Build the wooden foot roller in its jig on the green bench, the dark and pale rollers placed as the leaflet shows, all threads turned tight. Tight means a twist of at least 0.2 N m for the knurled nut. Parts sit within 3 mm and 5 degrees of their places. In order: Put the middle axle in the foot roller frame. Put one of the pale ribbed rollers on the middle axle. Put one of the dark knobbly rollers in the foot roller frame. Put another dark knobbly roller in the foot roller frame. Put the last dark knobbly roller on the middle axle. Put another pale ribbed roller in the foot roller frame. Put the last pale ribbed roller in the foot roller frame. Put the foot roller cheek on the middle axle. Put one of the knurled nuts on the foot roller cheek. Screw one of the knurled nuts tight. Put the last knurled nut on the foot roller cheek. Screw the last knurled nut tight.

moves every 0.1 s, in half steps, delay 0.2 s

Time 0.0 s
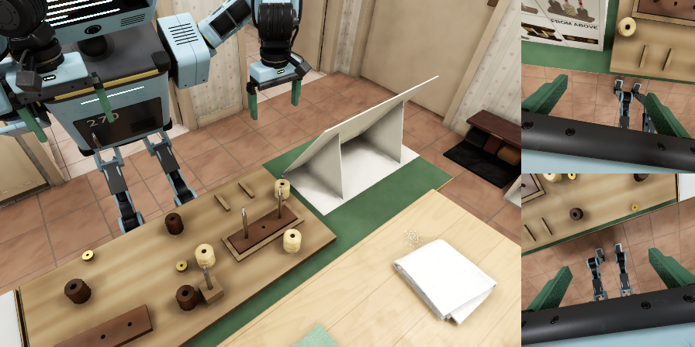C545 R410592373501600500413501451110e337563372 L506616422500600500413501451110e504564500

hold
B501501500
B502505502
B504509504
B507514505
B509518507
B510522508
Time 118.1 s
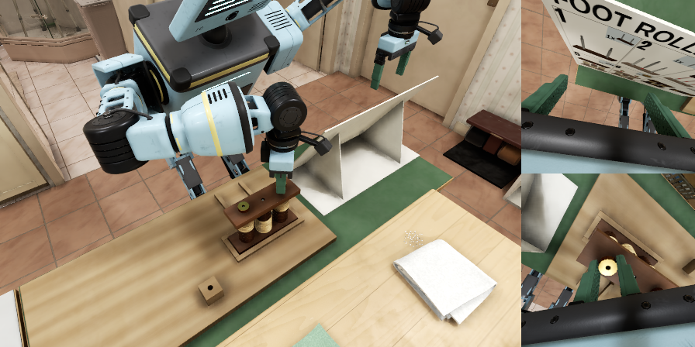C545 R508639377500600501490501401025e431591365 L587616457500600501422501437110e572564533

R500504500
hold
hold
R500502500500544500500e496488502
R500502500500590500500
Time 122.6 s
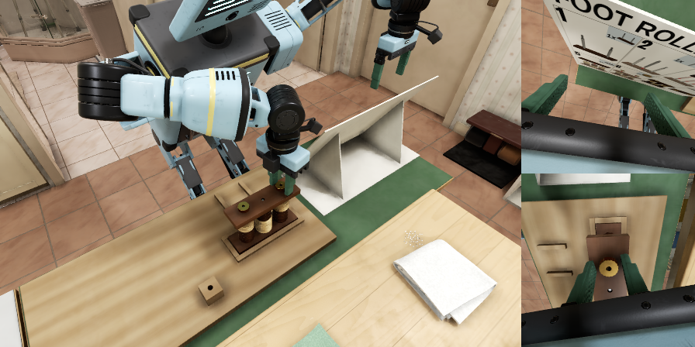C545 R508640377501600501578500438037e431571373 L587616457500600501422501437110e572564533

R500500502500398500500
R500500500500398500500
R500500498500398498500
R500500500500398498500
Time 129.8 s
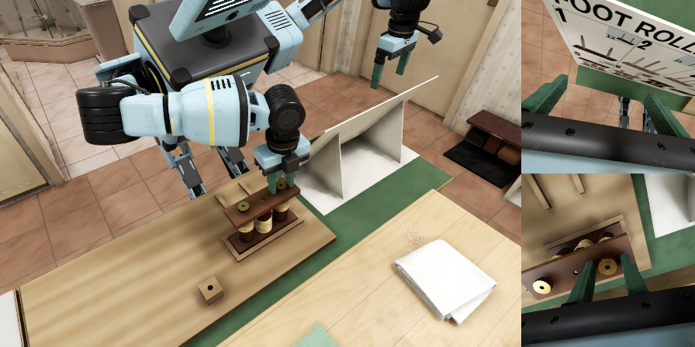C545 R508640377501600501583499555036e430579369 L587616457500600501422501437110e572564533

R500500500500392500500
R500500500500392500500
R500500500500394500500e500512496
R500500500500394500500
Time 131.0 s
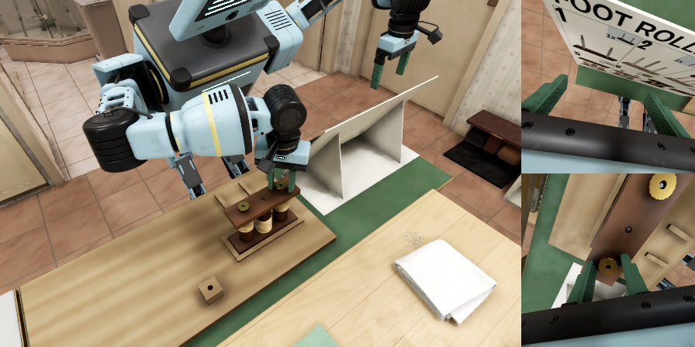C545 R507640377500600501401500511036e431591365 L587616457500600501422501437110e572564533

R500502500500434500500
hold
hold
R500500500500500500464
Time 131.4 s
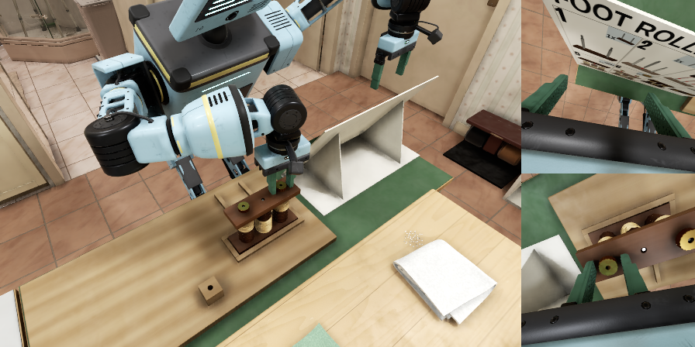C545 R507640377500600500412500453036e432593364 L587616457500600501422501437110e572564533

hold
hold
hold
R500500500500506500500
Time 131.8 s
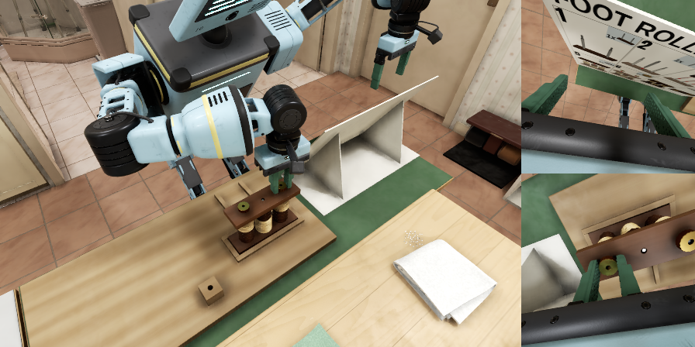C545 R507640377500600500412500452025e432593364 L587616457500600501422501437110e572564533

R500500500500542500500
R500500500500582500500e496488502
R500500500500600500500
R500500500500606500500
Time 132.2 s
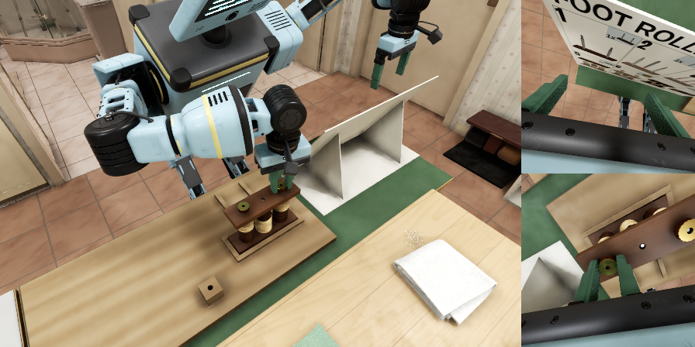C545 R507640377500600501404500473025e432593364 L587616457500600501422501437110e572564533

R500500500500606500500
R500500500500606502500e498484504
R500500500500606502500
R500500500500606502500
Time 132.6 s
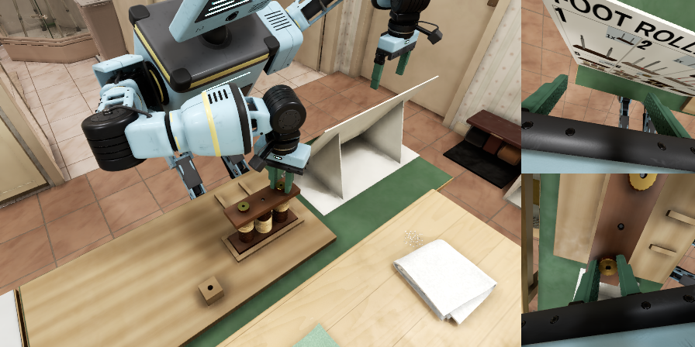C545 R507640377500600501413500550025e431590365 L587616457500600501422501437110e572564533

R500500502500606502500e499482506
R500500502500606502500
R500500502500606502500
R500500500500606500500
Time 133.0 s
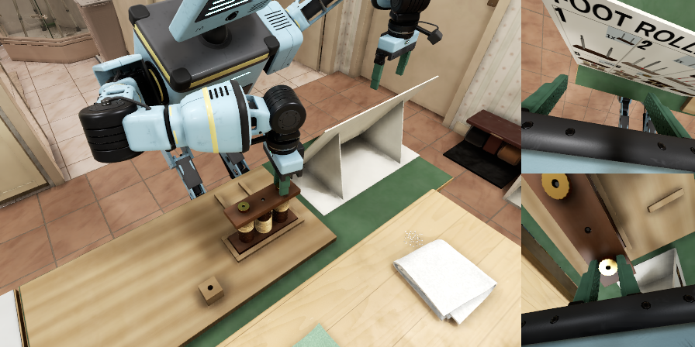C545 R507640377500600501477499597025e431586366 L587616457500600501422501437110e572564533

R500500500500606500500e499482506
R500500500502606500500
R500500500502606500500
R500500500500606500500e503478510
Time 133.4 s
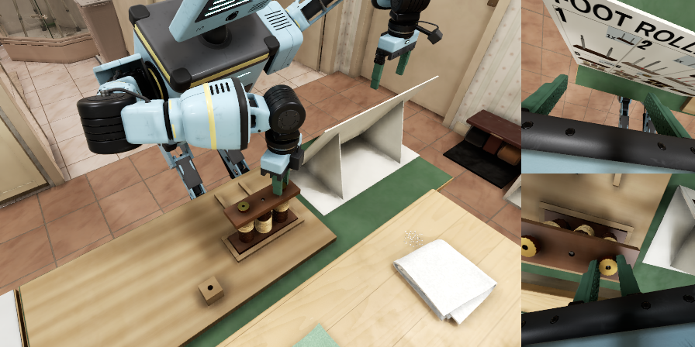C545 R507640377501600501554499584025e430583367 L587616457500600500422501437110e572564533

R500500500500606500500
R500500500500606500500
R500500500500606502500e501478512
R500500500502606502500
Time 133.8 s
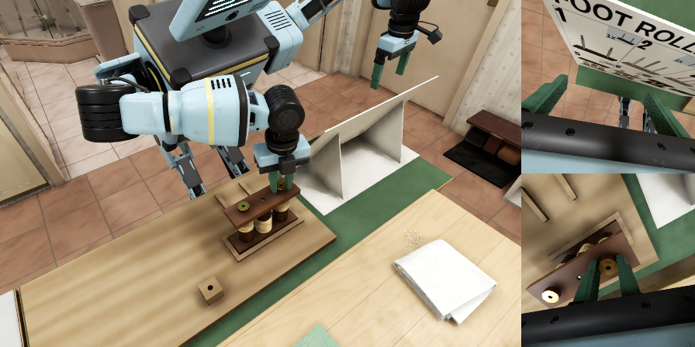C545 R507640377501600501598499519025e430579369 L587616457500600501422501437110e572564533

R500500500500608500500
R500500500500608502500
R500500500500606502500e505472518
R500500500500600502500
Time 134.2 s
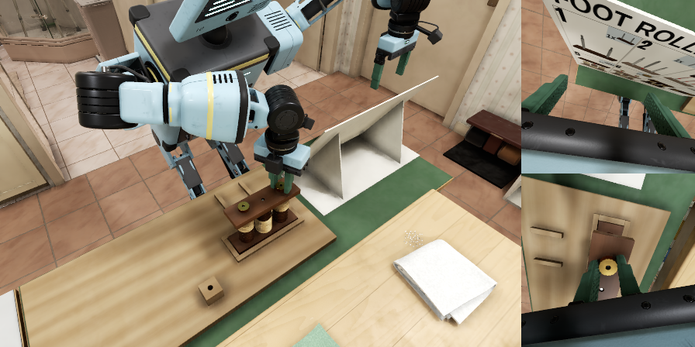C545 R507640377501600501581499442025e430574371 L587616457500600501422501437110e572564533

R500500500500564502500
R500500500500524500500
hold
hold
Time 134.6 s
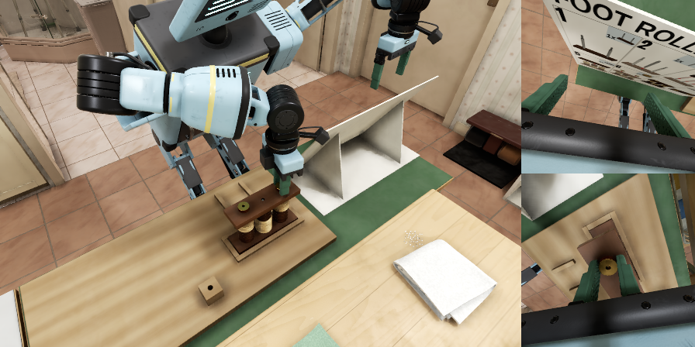C545 R508640377501600500535500406025e431569374 L587616457500600501422501437110e572564533

R500500500500500500511
hold
hold
hold
